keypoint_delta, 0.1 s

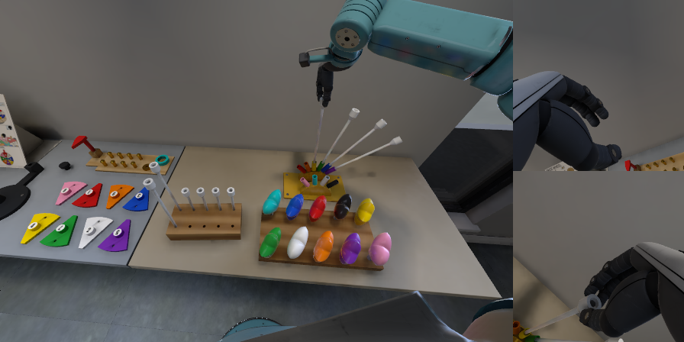R 188 267 511, 14 99 0, 8 -1 100, 12, tips 15 31 124, 24 58 125, 6 56 125. L -396 -31 301, -8 94 34, 21 35 -91, 36, tips 15 -21 124, 24 -72 125, 7 -72 125. Base. Head -13 48. Camera 625, 0 74 67, 100 0 0

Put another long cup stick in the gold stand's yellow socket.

R497505501503500512501500488t500510497i499495498m500495497 L500500500499498504501502496t500499500i500500500m500501500 B500500500
